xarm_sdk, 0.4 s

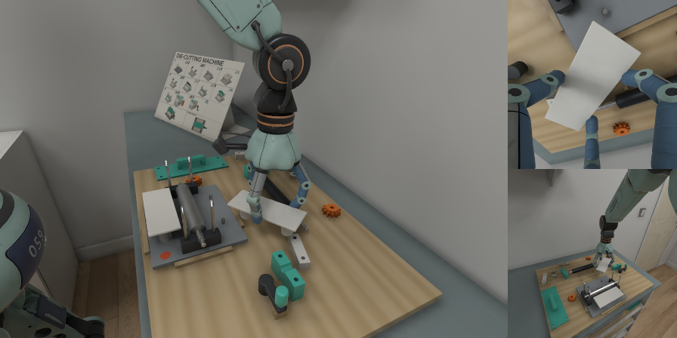R 511 -148 936, -1 -1 -100, 81 58 -1, 76, tips 0 -45 148, 41 23 146, -41 23 147. Base. Camera 308 -504 1237, 37 79 -49, 91 -41 3
arm.set_servo_cartesian([511.3, -148.2, 935.6, -179.4, 0.2, 125.7])
arm.set_gripper_position(455)
arm.move_thumb(0.0, -45.3, 148.3)
arm.move_index(40.6, 22.5, 146.2)
arm.move_middle(-40.6, 22.6, 146.7)
base.move(0.0, 0.0, 0.0)

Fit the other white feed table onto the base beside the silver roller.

arm.set_servo_cartesian([480.0, -101.4, 937.2, -179.1, 0.1, 108.2])
arm.set_gripper_position(366)
arm.move_thumb(0.0, -38.4, 147.6)
arm.move_index(38.1, 18.1, 145.6)
arm.move_middle(-37.9, 17.4, 146.3)
base.move(-0.2, -0.2, 0.0)
